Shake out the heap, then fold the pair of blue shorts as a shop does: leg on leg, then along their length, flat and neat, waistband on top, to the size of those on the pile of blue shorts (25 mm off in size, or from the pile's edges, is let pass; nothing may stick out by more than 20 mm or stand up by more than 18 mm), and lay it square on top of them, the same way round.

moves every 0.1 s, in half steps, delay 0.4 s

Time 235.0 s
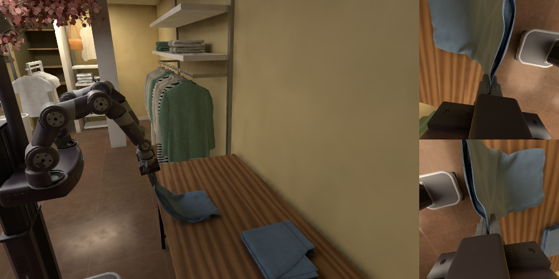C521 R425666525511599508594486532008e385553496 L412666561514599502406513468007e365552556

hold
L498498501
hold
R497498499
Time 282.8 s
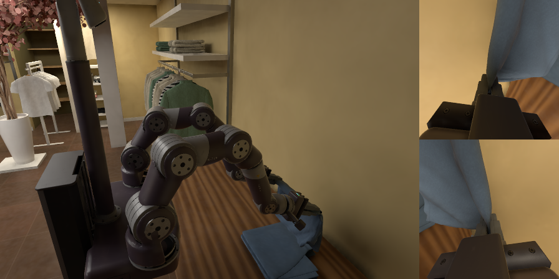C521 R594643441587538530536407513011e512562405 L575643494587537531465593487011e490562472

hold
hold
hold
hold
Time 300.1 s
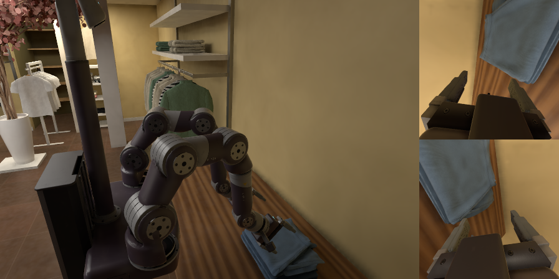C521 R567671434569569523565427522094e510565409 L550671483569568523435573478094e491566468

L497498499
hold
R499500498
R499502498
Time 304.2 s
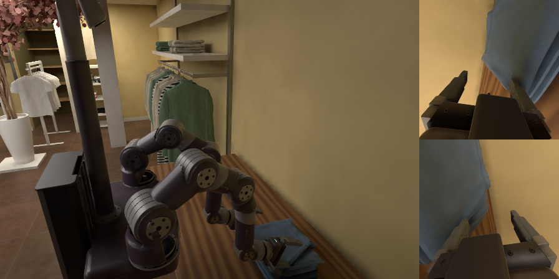C521 R578690436587540530538408513094e518599412 L550690483586541530462591486094e496598465

R499502498 L498504501
R499504498 L498504501
hold
hold
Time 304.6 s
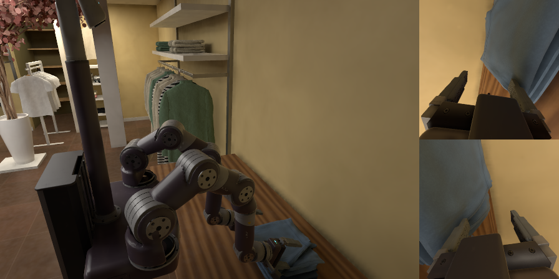C521 R578692436587540530538408513094e518600412 L550691483586541530462591486094e496599465

R498500501
hold
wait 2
R497502499 L500504500
R497504499
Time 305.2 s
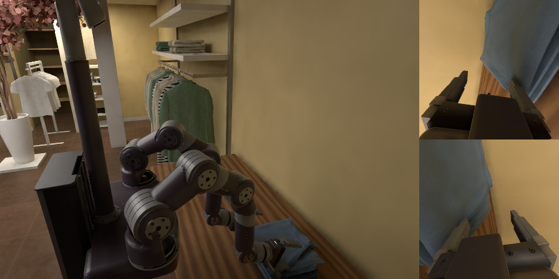C521 R578692436587540530538408513094e518601412 L550692483586541530462591486094e496600465

L498504501
hold
R500504500
hold
hold
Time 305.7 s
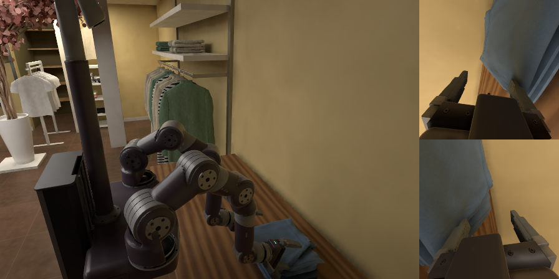C521 R578693436587540530538408512093e518602412 L550692483586541530462591486093e496600465

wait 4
R497488499 L500490500
R497472499498498501500 L500478500
R500468500 L500472500
R501470502 L496474497502500499500
R507476505 L501478488
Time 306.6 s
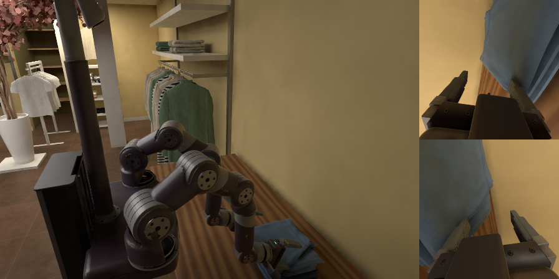C521 R578693436587540530538408512093e518602412 L550692483586541530462591486093e496600465

R516482510 L508484476
R530488518 L513488460
R536492522 L515490451
R523494515498500501500 L511494465
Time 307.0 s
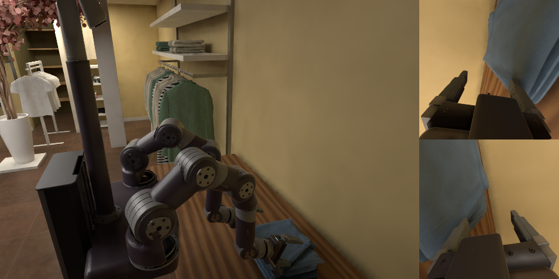C521 R578688436586541530539409513094e518596412 L550688483586541530461591487094e496596465

hold
hold
hold
hold
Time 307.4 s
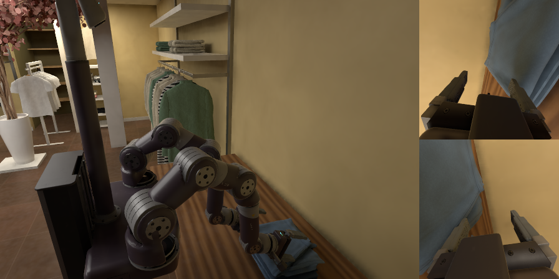C521 R584685440586541530538409513094e519595412 L553685475586540530462591487094e496593458

hold
R499514498502500499500 L498512501
R499530498 L498524501500502500500
R500536500 L498530501
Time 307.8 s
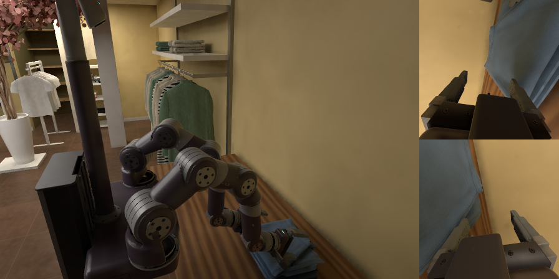C521 R585685440586541530539409514094e519594412 L553685474586540530462591487094e496593456

R498534501 L497528499
R497524499 L497522499
R497512499 L497512499
hold
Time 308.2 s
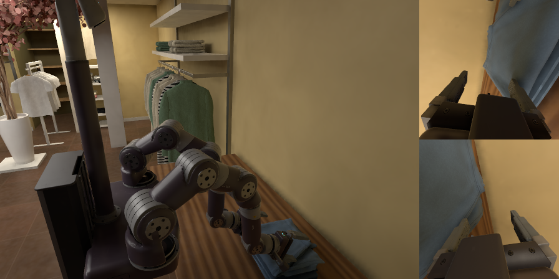C521 R585688440586541530539409513094e519598412 L553688474586541530462591487094e496596457

R497506499
hold
hold
hold
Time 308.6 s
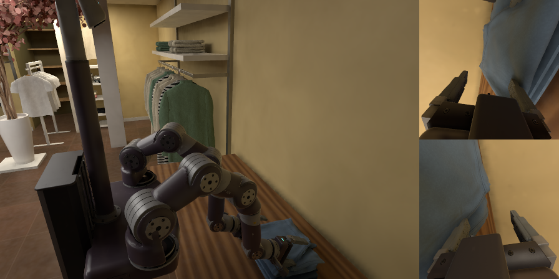C521 R585693440586540530538408513093e520603412 L553692474587540529462592487093e496601457

R497502499
R497490499 L497490499
R497476499 L497478499
R497464499 L498470501
R499462503 L500466504
R510474511 L505476527
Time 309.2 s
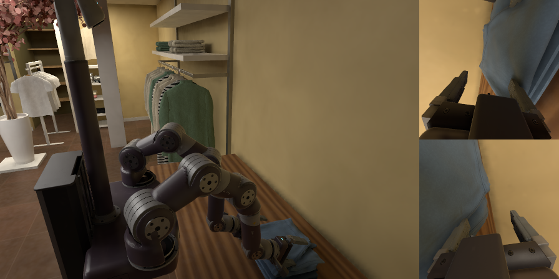C521 R585693440586540530538409513093e520603412 L553692474587540529462592487093e496601457

R524488519 L512490553
R531498525 L518498569
R530500523 L518502565
R518512513 L510510540
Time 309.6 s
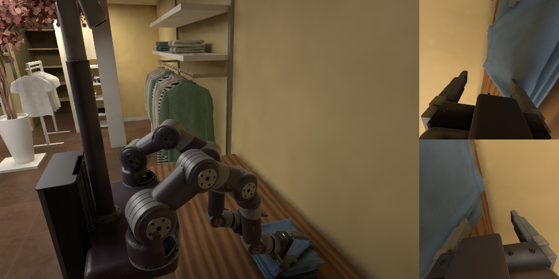C521 R585686441586541530539409513094e519597412 L554686475587541529461591487094e496595457

R504522503 L500518513
R496528497 L496524500
R496528497 L496524497
R497522499 L499518498
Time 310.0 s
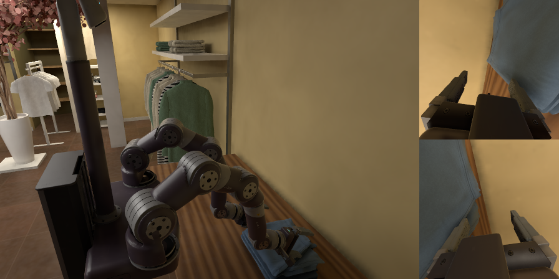C521 R592687445586541530539409513094e520598413 L558686488587541529461591487094e497595468

R497512499 L497510499
L497504499
R497506499500502500500
hold
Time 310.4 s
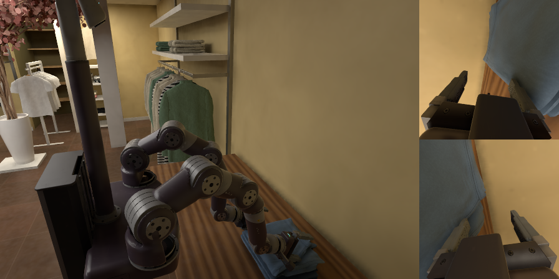C521 R592693445586541530538409513093e521605414 L557692488587540529462591487094e497601470

hold
hold
R498502501
R497490499 L497490499
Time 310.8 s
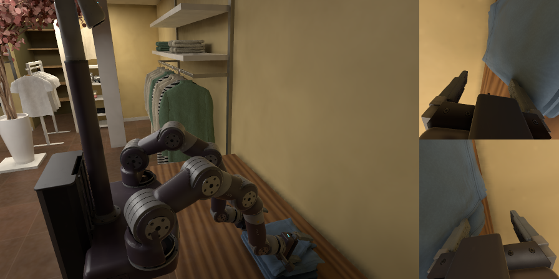C521 R592693445587540530538408513093e521606414 L557692488587540529462592487094e497601470

R497476499 L497476499
R498464501 L498468501
R499462503 L500468500
R510474511 L513478504
R525490518 L530490509
R533498524 L541498515
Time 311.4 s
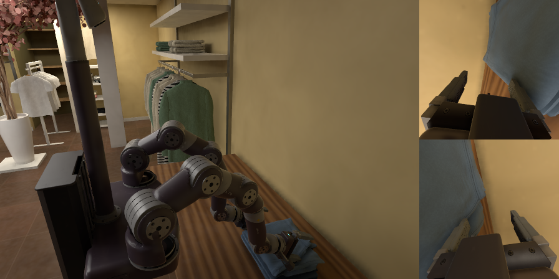C521 R592691445587541529538409513094e521603414 L557690488587541529461591487094e497599470

R531500525 L539500514
R517510516 L522508509
R502522504 L504518503
R495528498 L495524498
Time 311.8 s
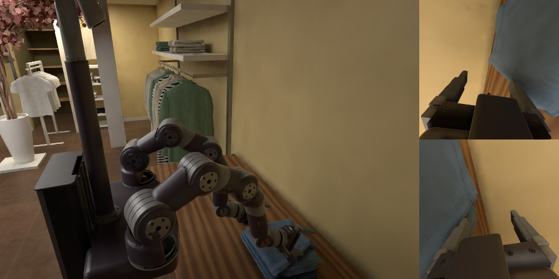C521 R595686448587540529538409513094e521600415 L560686489587540529462591487094e497595471

R496528497 L496524497
R499520498 L499518498
R497512499 L497512499
R497506499
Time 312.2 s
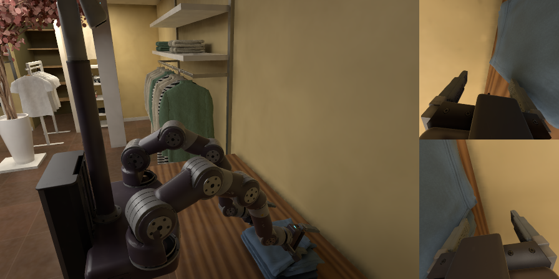C521 R599689451587541529539409513094e522604415 L566688491587541529462591487094e498598472

R497506499 L498504501
hold
hold
hold
